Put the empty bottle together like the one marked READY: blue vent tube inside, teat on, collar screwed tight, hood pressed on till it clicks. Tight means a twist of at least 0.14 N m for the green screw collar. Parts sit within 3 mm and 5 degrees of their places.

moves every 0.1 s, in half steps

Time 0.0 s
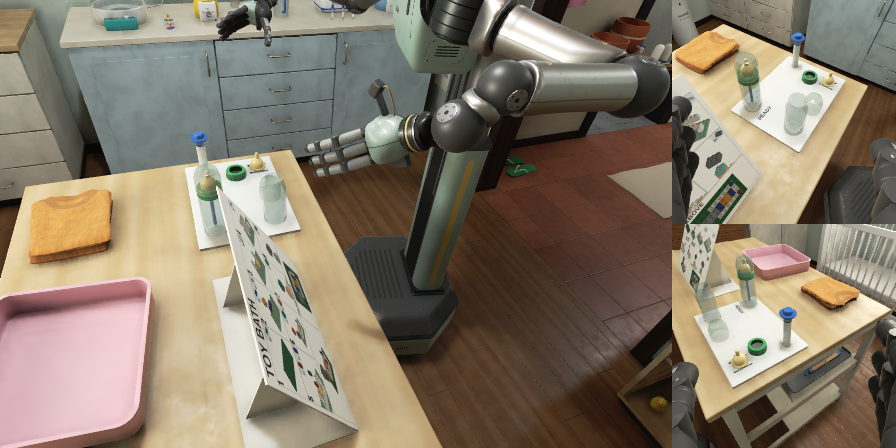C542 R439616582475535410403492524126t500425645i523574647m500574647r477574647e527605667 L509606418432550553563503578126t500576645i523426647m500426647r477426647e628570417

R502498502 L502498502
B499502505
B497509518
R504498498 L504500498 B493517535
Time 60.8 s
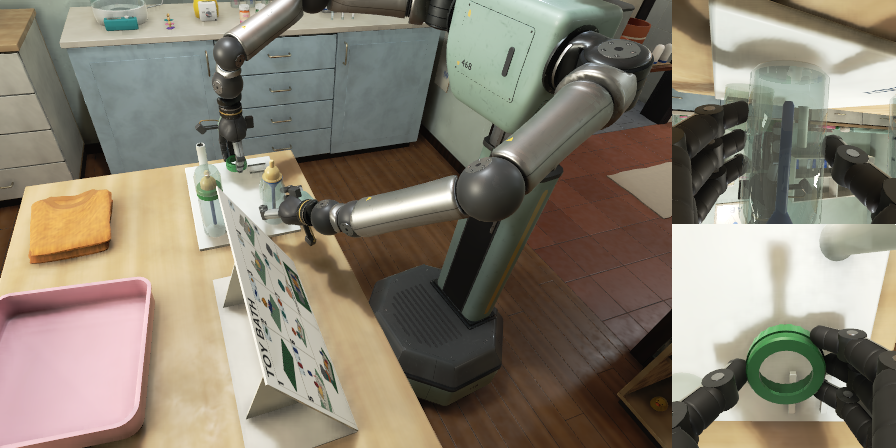C542 R442676503500600500455500589053t500466644i523528646m500536646r477528646e491574550 L472677460443544570423500437053t500536644i523468647m500466647r477467647e567598379

R546418452500478500500
R550420446500476500500t500523494m500482497
R552420444502476500500i500490498r500489498e502444476
R554420446502476498500t500522494e506434471
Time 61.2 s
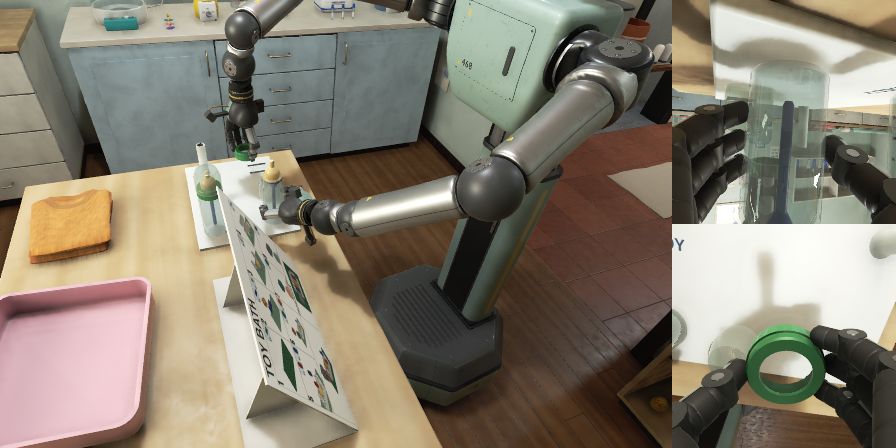C542 R452658492499600500440499580053t500465644i523528646m500536646r477528646e492562550 L472677460443544570422500437053t500536644i523468647m500466647r477467647e567598380

R552420446500476498500e510432469
R552420446500476500500e512438471
R554420442500474500500e513438463
R555428437500472498500e516440455
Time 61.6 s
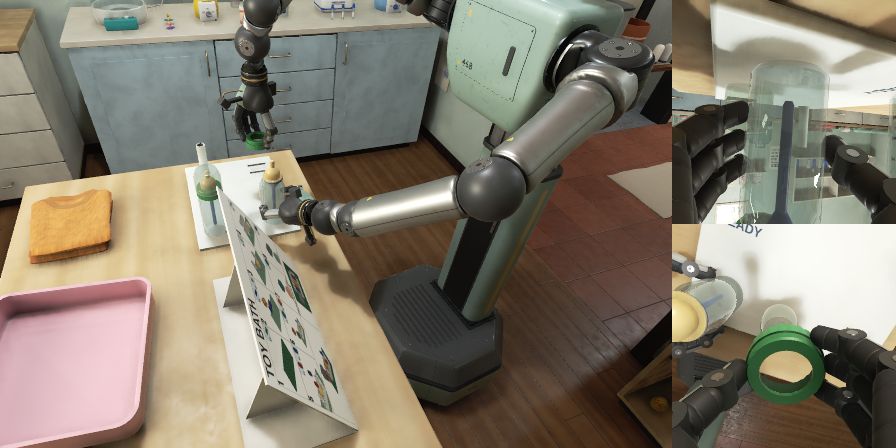C542 R461644482499600500428499569053t500465644i523528646m500536646r477528646e494548545 L472677460443544570423500437053t500536644i523468647m500466647r477467647e567598380

R557448429500464498500e514456445
R558470423500458500500e511474439
R547490434500462500500
R534502449500468500500
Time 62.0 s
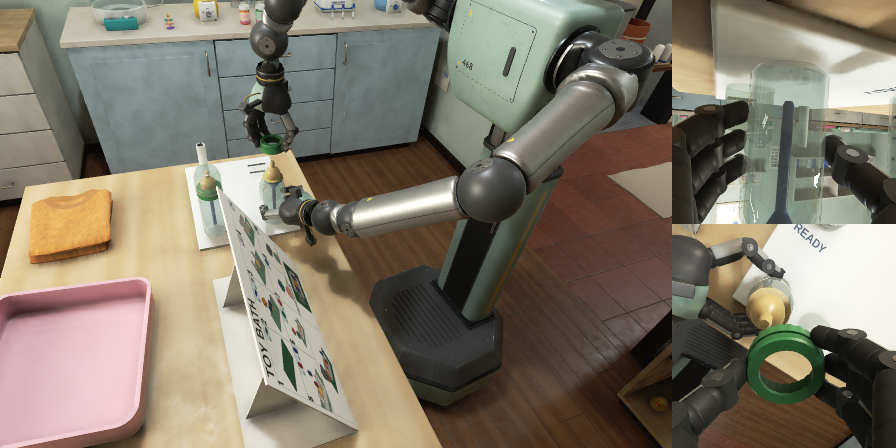C542 R474637465499600500410499544053t500465644i523528646m500536646r477528646e497540534 L472677460443544570422500437053t500536644i523468647m500466647r477467647e567598380

R518504472500482500500
hold
hold
hold
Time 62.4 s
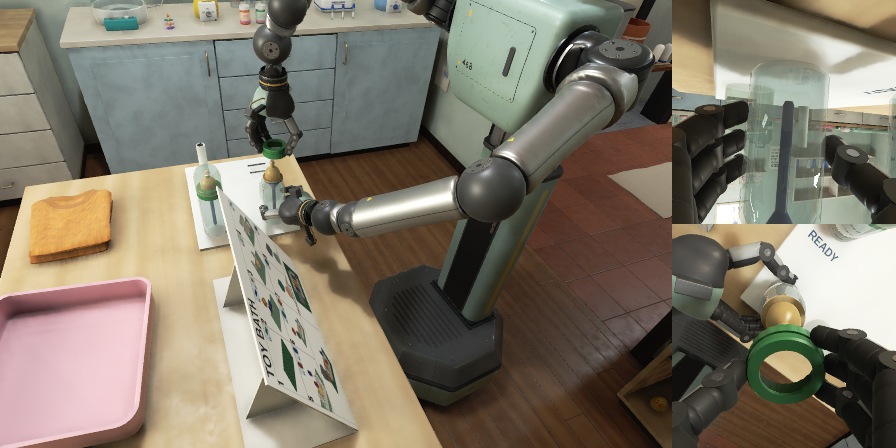C542 R475637463500600500408499539053t500465644i523528646m500536646r477528646e497540531 L472677460443544570423500437053t500536644i523468647m500466647r477467647e567598379

hold
hold
R497514488
R492532477
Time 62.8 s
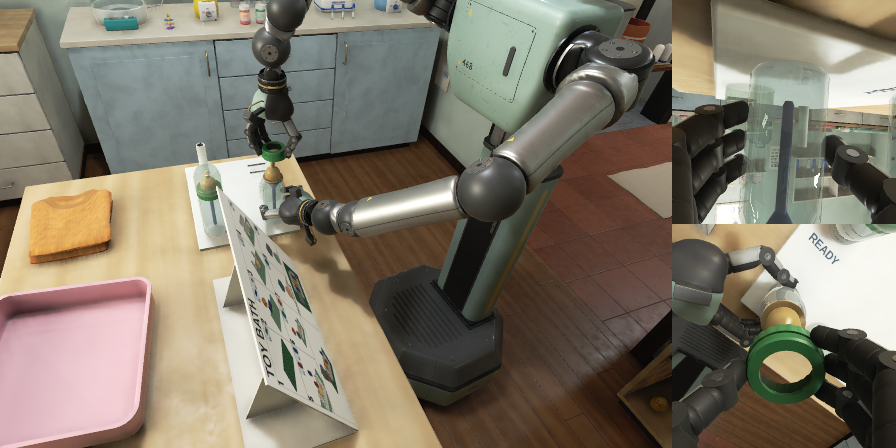C542 R474640461500600500408500539053t500465644i523528646m500536646r477528646e497541530 L472677460443544570423500437053t500536644i523468647m500466647r477467647e567598379

R492548481
R497552492
R500550500
R502540502500504500500
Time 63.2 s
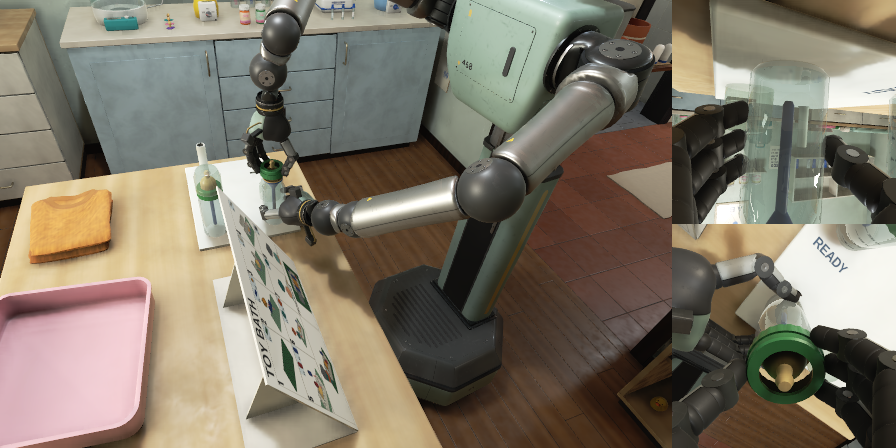C542 R473650459500600501408500539053t500465644i523528646m500536646r477528646e496548526 L472677460443544570423500437053t500536644i523468647m500466647r477467647e567598379

R502526500500526500500
R502516500500554502500
R502510500498584502500
R502514502500604500500
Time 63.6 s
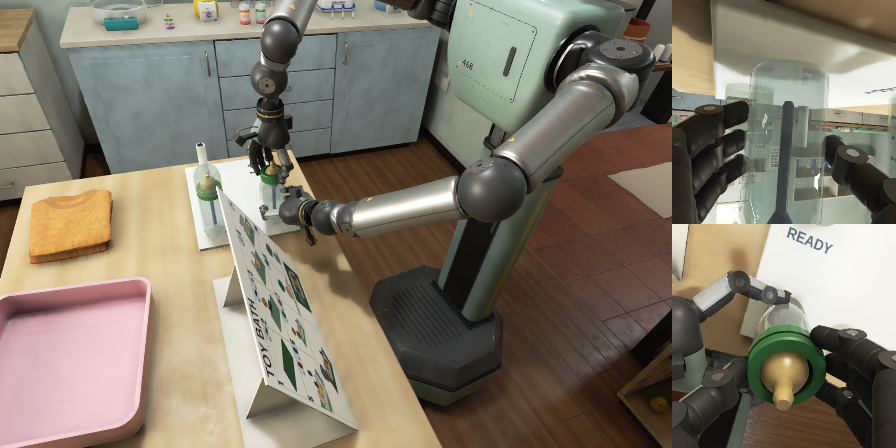C542 R473653459500600500429500570053t500466644i523528646m500536646r477528646e494553526 L472677460443544570423500437053t500536644i523468647m500466647r477467647e567598380

R500518504500614500500t500521495m500483497r500489497
R498518504500616500500e496524496
R498514502500616500500e498516494
R502506500500616502500e501502490
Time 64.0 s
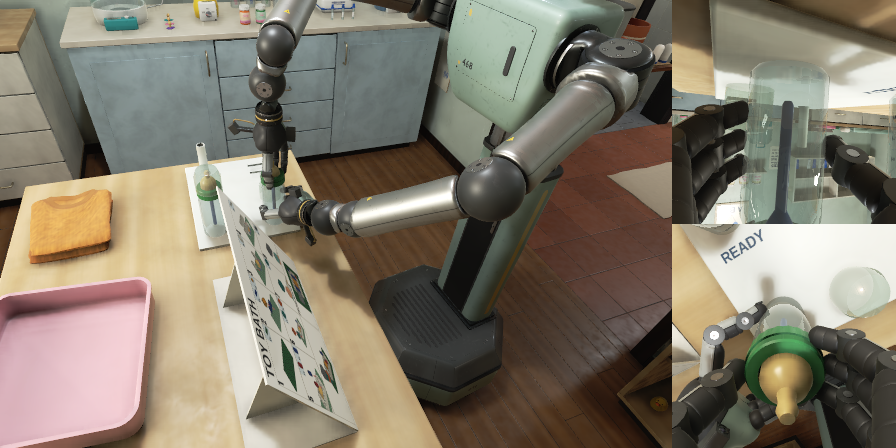C542 R473656459501600501505499600053t500465645i523527646m500535646r477528646e493557526 L472677460443544570422500437053t500536644i523468646m500466647r477467647e567598380

R502506502500618502500
R500504502498616500500e500504498
R498504502496616500500
R498504502498616502500e498506502
